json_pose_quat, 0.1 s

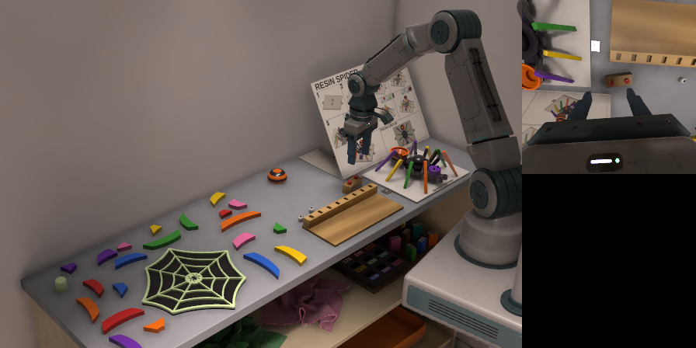R 538 -184 102, -1 0 -100, 1 100 0, 64. Base. Camera -399 1454 1108, 54 -68 -50, -78 -62 0
{"arm": {"position": [0.538, -0.184, 0.102], "rotation": [0.003, -0.007, -1.000, -0.001], "gripper": 0.064}, "base": [0.000, 0.000, 0.000]}

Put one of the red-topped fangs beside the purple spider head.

{"arm": {"position": [0.539, -0.180, 0.083], "rotation": [0.003, -0.006, -1.000, -0.001]}}
